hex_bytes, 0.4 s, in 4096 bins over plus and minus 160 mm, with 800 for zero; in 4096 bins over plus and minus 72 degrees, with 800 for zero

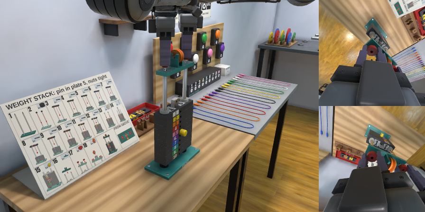R 86 200 886, 0 100 0, 0 0 -100, 30. L 16 199 792, 0 100 0, 0 0 100, 30. Base. Camera 577, 0 40 92, 100 0 0

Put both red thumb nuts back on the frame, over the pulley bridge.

8037FD8598017F288FFC480080185B7F2800882FFA800800800
